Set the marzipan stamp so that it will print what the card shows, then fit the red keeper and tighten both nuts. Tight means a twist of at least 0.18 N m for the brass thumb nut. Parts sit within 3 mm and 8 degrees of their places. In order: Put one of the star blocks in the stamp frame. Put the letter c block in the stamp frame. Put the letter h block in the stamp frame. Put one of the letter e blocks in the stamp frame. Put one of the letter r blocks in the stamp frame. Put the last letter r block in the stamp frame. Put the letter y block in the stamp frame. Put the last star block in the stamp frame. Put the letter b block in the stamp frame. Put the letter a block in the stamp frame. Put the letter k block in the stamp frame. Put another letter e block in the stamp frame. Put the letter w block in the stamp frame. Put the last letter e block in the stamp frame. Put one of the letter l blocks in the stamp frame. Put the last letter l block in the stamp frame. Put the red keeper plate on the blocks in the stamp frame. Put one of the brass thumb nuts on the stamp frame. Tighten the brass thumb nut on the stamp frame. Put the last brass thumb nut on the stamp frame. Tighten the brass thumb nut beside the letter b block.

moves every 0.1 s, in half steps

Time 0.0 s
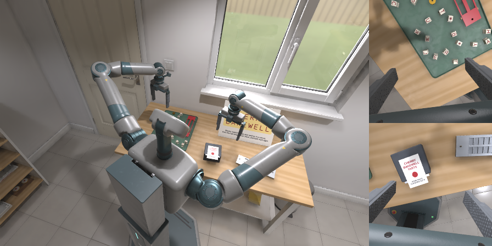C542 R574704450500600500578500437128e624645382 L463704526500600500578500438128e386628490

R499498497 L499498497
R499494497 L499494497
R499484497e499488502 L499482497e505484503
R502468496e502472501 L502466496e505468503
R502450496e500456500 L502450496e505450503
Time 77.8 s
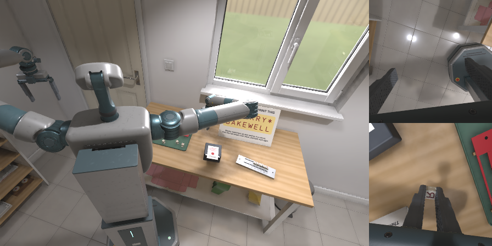C542 R554750509499600500437499578018e589646439 L303665474500600500598500518128e278589392

R603496418498548499500
R601498417498548499500
R602498415500548500500e519518388
R602498415501548498500e514518388
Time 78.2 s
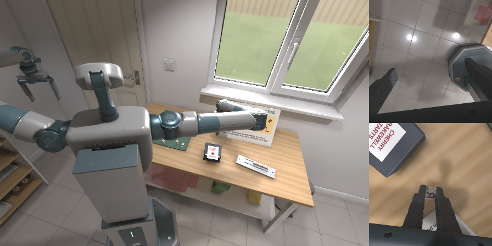C542 R572750495500600500463500593018e594648420 L303665474500600500598500518128e278589392

R601500417501548498500e509520395
R601502417498548499500e503518405
R601504417498548499500
R601506417498548499500
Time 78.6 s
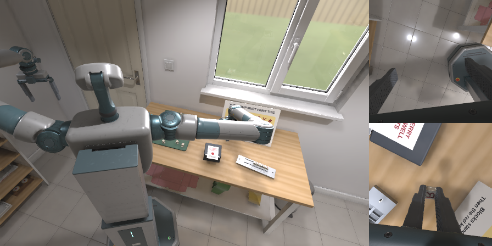C542 R589751481500600500491500600018e595652402 L303665474500600500598500518128e278589392

R601508417501548498500
R601510417501550498500e493510427
R601510417501550498500e492514437
R600512418500548500500e491514444
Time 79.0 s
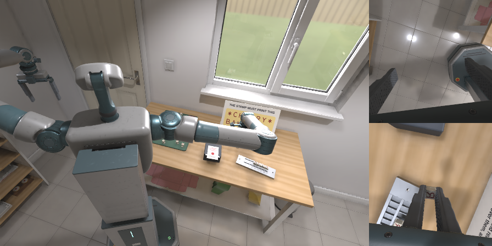C542 R607752466500600500520500598018e594654389 L303665474500600500598500518128e278589393

R603514418500546500500e491512453
R600522418500540500500e493512465
R596530421499530497500e493514474
R577540436499518497500
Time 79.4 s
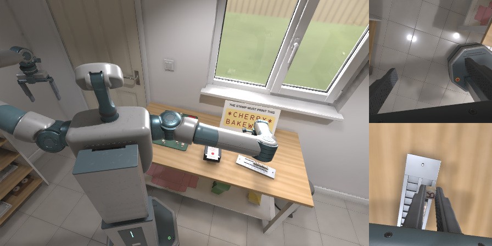C542 R624756453499600500543500590018e592656382 L303665474500600500598500518128e278589393

R551542457499510497500
R525534477
hold
hold
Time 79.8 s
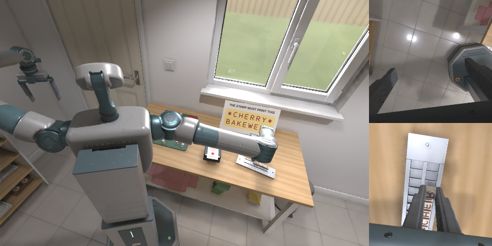C542 R631763447500600500547501588018e592658382 L303665474500600500598500518128e278589393

hold
hold
hold
hold
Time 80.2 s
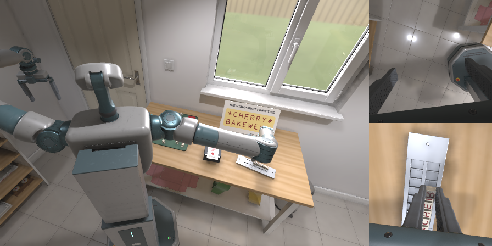C542 R631763447500600500547500588018e592658382 L303665474500600500598500517128e278589393

R496498498
hold
R496498498
hold
hold
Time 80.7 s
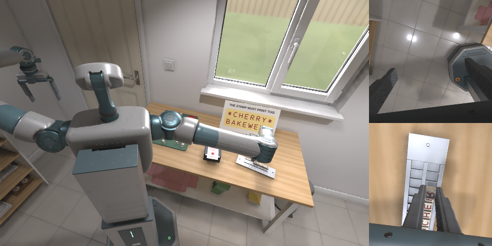C542 R631763447500600500547500588018e592658382 L303665474500600500598500518128e278589393

R498512499
R498526499
R498530499
R498526499
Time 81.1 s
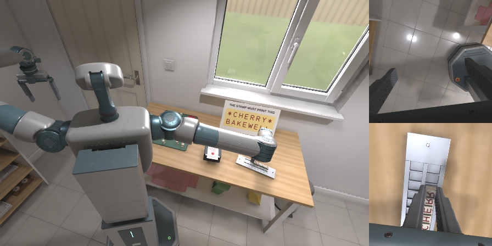C542 R630767447500600499547501588018e592658384 L303665474500600500598500518128e278589393

R498520499
R498516499e497514501
R499514497e497512501
R499510497
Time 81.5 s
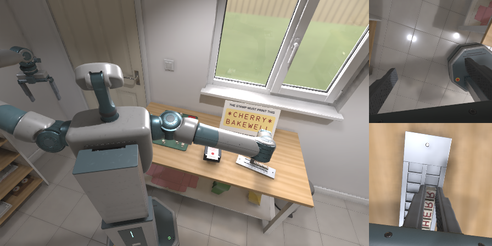C542 R630770447500600500547500588018e592660385 L303665474500600500598500518128e278589393

hold
hold
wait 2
R500500500502500501510
R500500500502500501506
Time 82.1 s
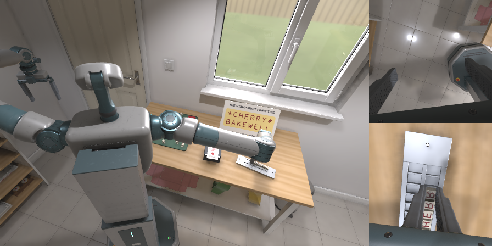C542 R630771447500600500547500588018e592661385 L303665474500600500598500518128e278588393

hold
hold
hold
hold
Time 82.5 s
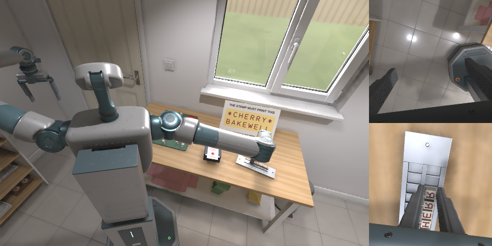C542 R630771447500600500547500588024e592661385 L303665474500600500598500518128e278588393

R498496499
R496476498
R489452499
R463434510500494500500
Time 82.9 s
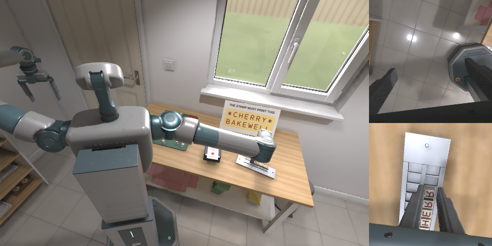C542 R630768448500600500547500588024e592659384 L303665474500600500598500518128e278588393

R431426521500488500500e497472467
R402434533500480500500e498476474
R389446538500472500508e499482484
R380458542500466500500e502486501
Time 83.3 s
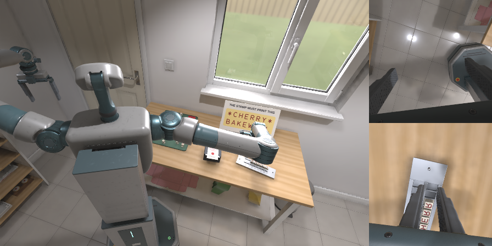C542 R616757453500600500538499592026e592655379 L303665474500600500598500518128e278589393

R378464541499464502500e503488511
R375468542499464502500e505490521
R376472540499464502500e507492530
R374476539499464502500e509490536
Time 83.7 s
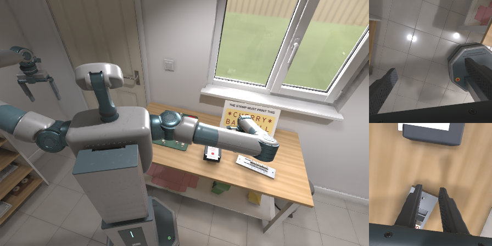C542 R596751460500600500517500598032e592653381 L303665474500600500598500518128e278589393

R373480538500464500500e509492547
R373486538501464503500e510490555
R371490537501464503500e509492570
R373494538501464503500e508494581
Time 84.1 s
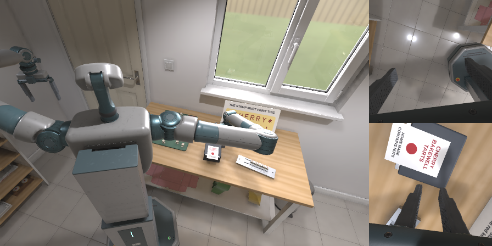C542 R574749467500600500496500600032e594651390 L303665474500600500598500518128e278589393

R371496537500462500500e507492596
R371500537500464500500e504494607
R372502536499464502500
R372506536499464502500
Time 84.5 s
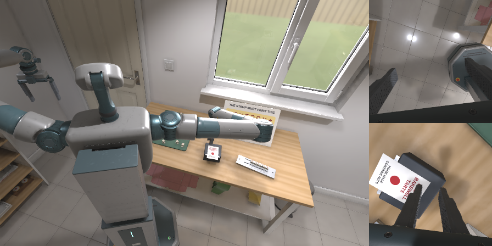C542 R552749474501600500475500597032e595650408 L303665474500600500598500518128e278589393

R374508537501464503500
R372510536501464503500
R372514536501464503500
R372516536500464500500
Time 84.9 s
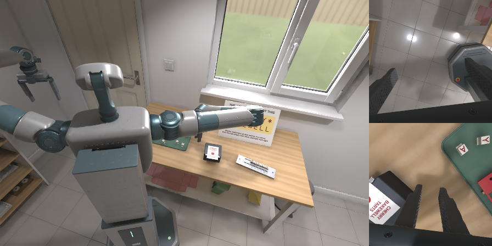C542 R533750480500600500457500590032e591648433 L303665474500600500598500517128e278589393

R374520537500464500500
R374524539499464502500
R377528538501466503500
R389538533501474503500
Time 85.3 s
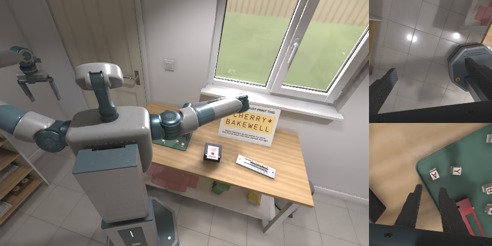C542 R509755487500600499437501577032e579649459 L303665474500600500598500517128e278589392

R402546529502484501500
R434548520
R461542510
R486526502e480510521
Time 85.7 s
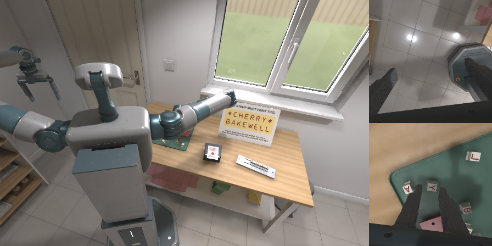C542 R495763492501600500431501573032e568655474 L303665474500600500598500517128e278589392

hold
hold
hold
hold
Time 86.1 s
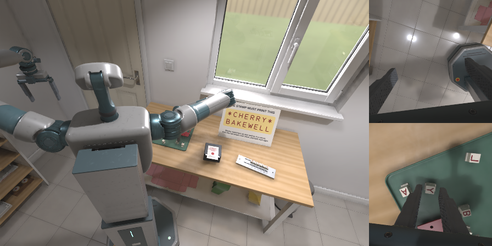C542 R495765492500600500431500573032e567655475 L303665473500600500598500518128e278589392

hold
hold
R503498499
hold
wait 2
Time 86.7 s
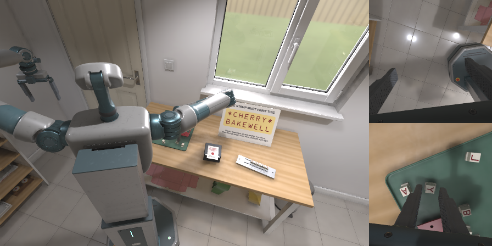C542 R495764492500600500431500573032e567655475 L303665474500600500598500518128e278589392

R503516499
R503530499500498500500
R503540499
R501536498
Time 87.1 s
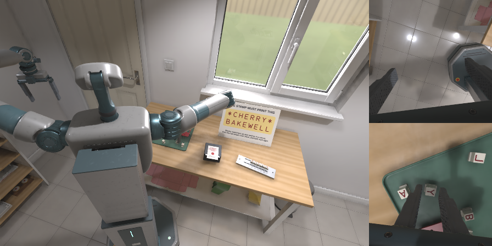C542 R495769492500600500431500572032e566657476 L303665474500600500598500518128e278589392

R501524498
R501514498
hold
hold
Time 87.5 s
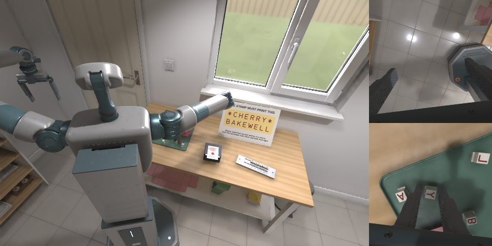C542 R495772492500600500431500572032e565659476 L303665474500600500598500518128e278589392

hold
R501498498500500500468
hold
hold
hold
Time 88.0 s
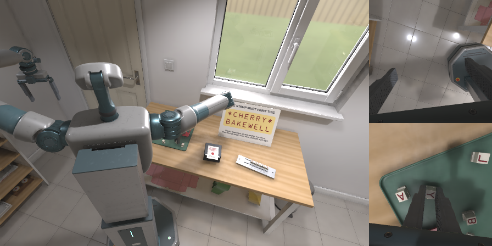C542 R495772492500600500431500572018e565659476 L303665474500600500598500518128e278589392

R499486497
R499462497
R516434495e527462478
R545414487500502500500e554448447
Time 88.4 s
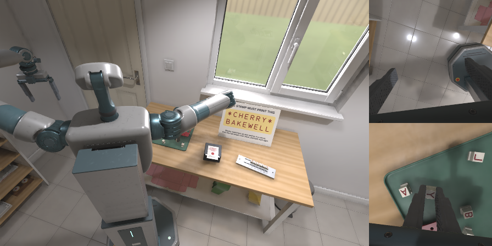C542 R496767492500600500431500572018e567657475 L303665474500600500598500518128e278589392

R578414475500508500500e577448411
R605424466500520500500e588458381
R620440462498530499500
R628452460498538499500
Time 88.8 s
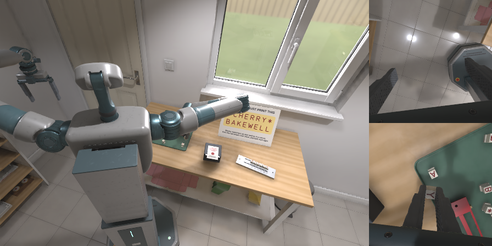C542 R514753487500600500440500580018e581649456 L303665473500600500598500518128e278589392

R631460459498542499500
R632464457500542500500
R632470457500542500500
R631474455500542500500
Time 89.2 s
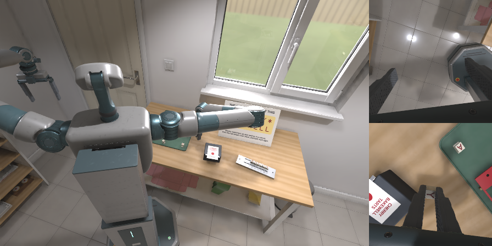C542 R536747480499600500461499592018e592648427 L303665474500600500598500518128e278589392

R632480453499542497500e521506353
R633486451499542497500e511512360
R632492448499542497500
R633498446498542499500
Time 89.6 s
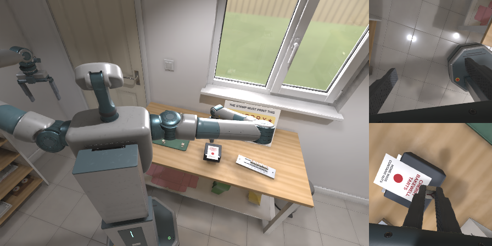C542 R559745472499600500486500599018e595650402 L303665474500600500598500518128e278589393

R633502446500544500500
R632508448501544498500e489506411
R633512451501542498500e488508422
R632516453499542497500e489510438
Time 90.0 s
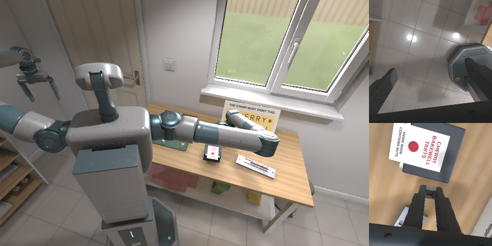C542 R582746463499600500512500599018e593650385 L303665474500600500598500518128e278589393

R634520454499542497500e490508457
R632524457501542498500e492508467
R634528458501542498500e494510477
R633532460501540498500e497512492
